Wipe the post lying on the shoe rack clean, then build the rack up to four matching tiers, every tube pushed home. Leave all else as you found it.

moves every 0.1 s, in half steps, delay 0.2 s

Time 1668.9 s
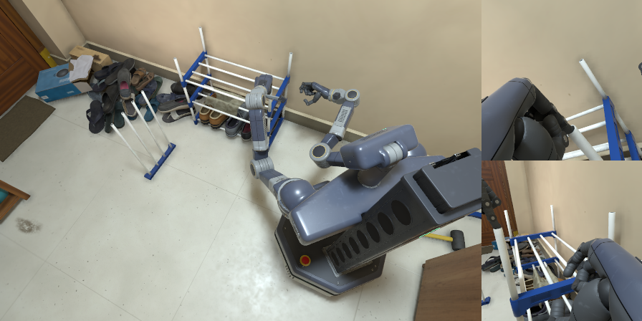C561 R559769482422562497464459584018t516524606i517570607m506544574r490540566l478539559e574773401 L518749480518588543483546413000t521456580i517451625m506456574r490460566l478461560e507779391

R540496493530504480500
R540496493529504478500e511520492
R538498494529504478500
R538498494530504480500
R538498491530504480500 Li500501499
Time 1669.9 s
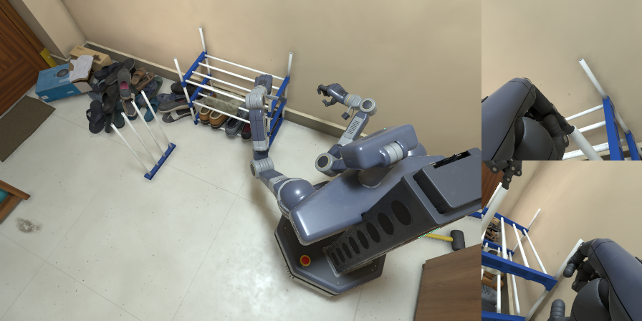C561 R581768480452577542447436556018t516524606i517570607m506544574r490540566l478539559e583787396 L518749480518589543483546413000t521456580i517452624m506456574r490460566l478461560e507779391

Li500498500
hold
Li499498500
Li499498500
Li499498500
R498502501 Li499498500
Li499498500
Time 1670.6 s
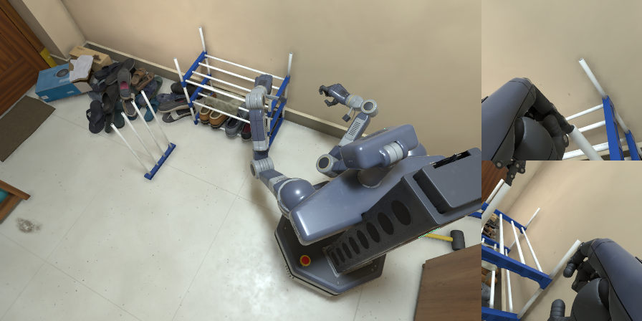C561 R583768480454576545446436554018t516524606i517570607m506544574r490540566l478539559e584788396 L518750480518589543483546413000t521456580i517450625m506456574r490460566l478461560e507779391

Li499498500
Li499498500
Li499498500
L502520499
L502532499i499498500
L503540500
R500500500 L501536502
Li500501499
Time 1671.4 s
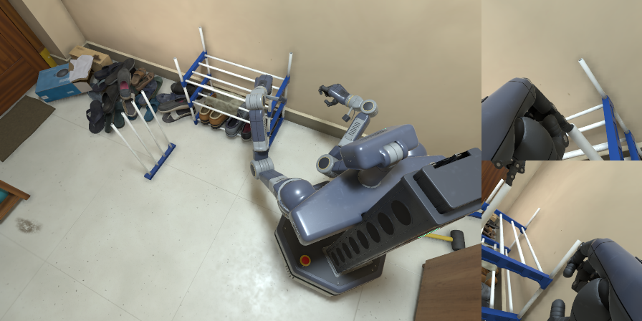C561 R583768480454576545446436554018t516524606i517570607m506544574r490540566l478539559e584788396 L518750480518588543483546413000t521456580i517448626m506456574r490460566l478461560e507779390

Li500502499
L501534502
Li500503499
Li500504499
hold
L502526503i501505498
L501516504i501509497
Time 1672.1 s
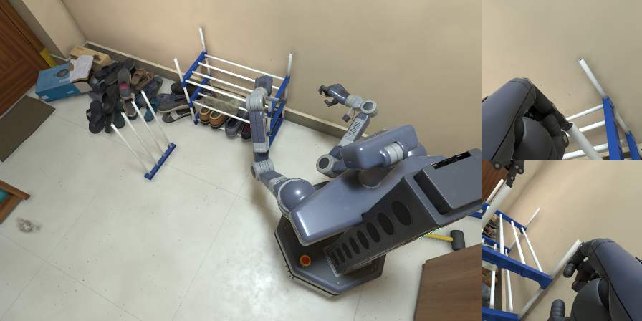C561 R583768480454576545446436554018t516524606i517570607m506544574r490540566l478539559e584788396 L518751479518588545483547413000t521456580i516445626m506456574r490460566l478461560e507780390

L501494504
L502472503
L498464491501500502500i500501499
L491468474506498501500
L478504454511494502500i500499501
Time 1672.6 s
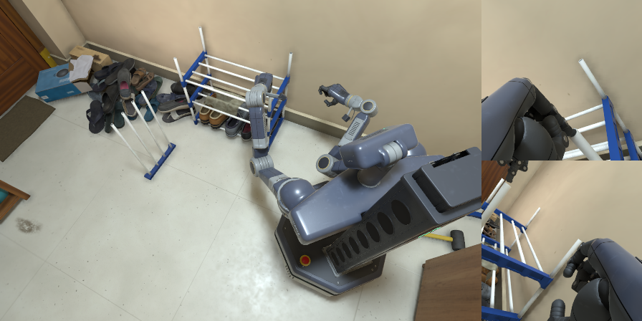C561 R583769480454577545446436554018t516524606i517570607m506544574r490540566l478539559e584788396 L518747480517589542483544412000t521456580i518455624m506456574r490460566l478461560e507777392

L468540439515492504500i499496501
L463562428517490502500i500498501
L460568425517490502500i500498501
L460568425517492502500
L463566428515492504500
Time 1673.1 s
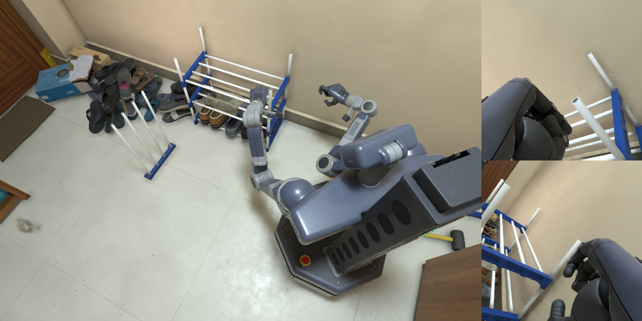C561 R583768480454577545446436554018t516524606i517570607m506544574r490540566l478539559e584788396 L511754465512583554488555417000t521456580i517452624m506456574r490460566l478461560e507789381

L471554442512492503500
L480538460510496503500
L489520478504498502500
hold
hold
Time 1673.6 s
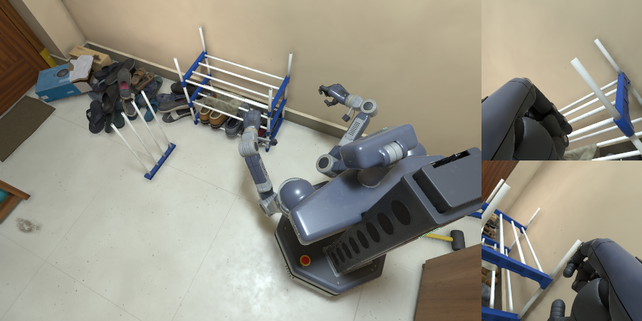C561 R583768480454577545446436554018t516524606i517570607m506544574r490540566l478539559e584788396 L502768451506576564492565424000t521456580i518452625m506456574r490460566l478461560e516806358

hold
hold
hold
L502500499
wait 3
Lt500500505i499494502m500500502
Lt498505525i499477505m499497518r500502509l500501503
Lt496527542i501458503m498484538r499493535l501503520
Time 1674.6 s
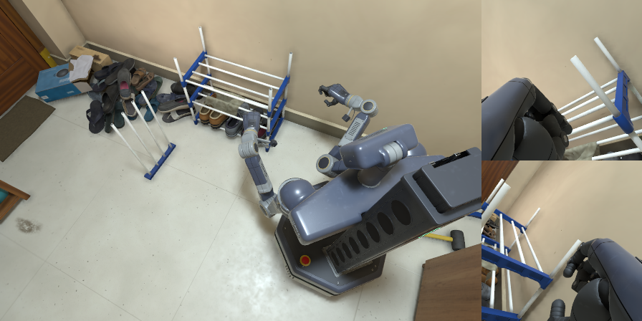C561 R583769480454577545446436554018t516524606i517570607m506544574r490540566l478539559e584788396 L502768450506577564492564424000t521456580i518452625m506456574r490460566l478461560e517806357

Lt494551537i502451498m498452546r498467553l498482544
Lt496548520i504465496m499441533r498440545l493447544
Lt498532503i503480496r499445522l493434522
Lt500514498m500478501l497455502
Lm500493499r499484498l500481494
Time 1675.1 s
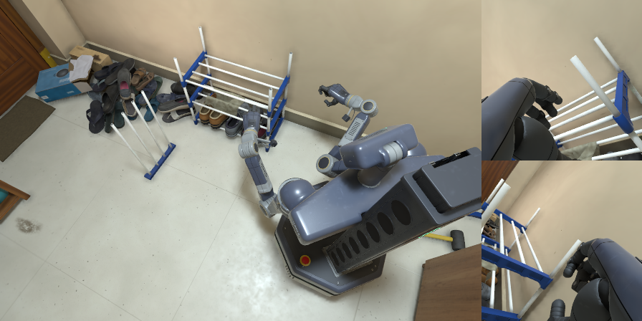C561 R583769480454577545446436554018t516524606i517570607m506544574r490540566l478539559e584788396 L502769450506577564492564424085t515503625i519399625m504407626r488419623l474431610e517806357

Lt500503499r500491498l500492496
Ll500495497
Rt501499503i499502505m500500503
Rt501491512i499512514m499502518r500498510l501499503
Rt501479517i501525517m498516538r498507535l502497520
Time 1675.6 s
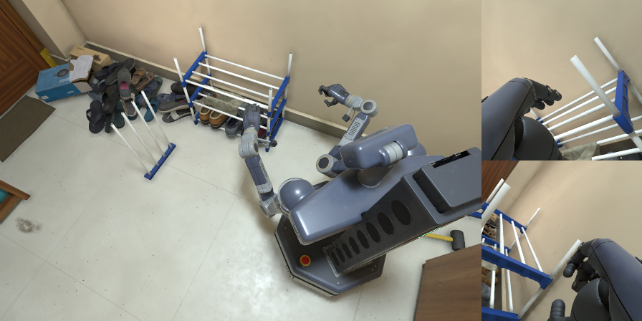C561 R583769480454577545446436554018t516524606i517570607m506544574r490540566l478539559e584788396 L502769450506577564492564424096t515512623i521396625m504394625r488393621l472398603e517806357

Rt501470514i504528512m498548546r497539554l498517544
Rt501473506i505522503m499559533r496558546l493552544
Rt499485500r498559521l490563524
Rt497493499i502505499m500522501r501529503l493548501
Rm500507499r501516497l500519495
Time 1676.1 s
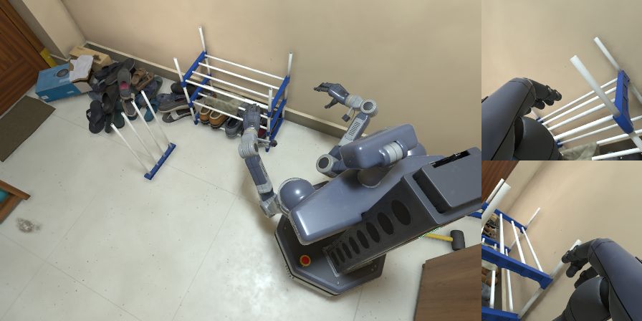C561 R583769480454577545446436554091t518492624i520603625m504593626r486582624l475568609e584788396 L502769450506577564492564424096t515512623i521396625m504394625r488393621l473399604e517806357

Ri500501500l502507496
Rl501504497
Rl500504498
Rl500501500 B497498500
B488491500
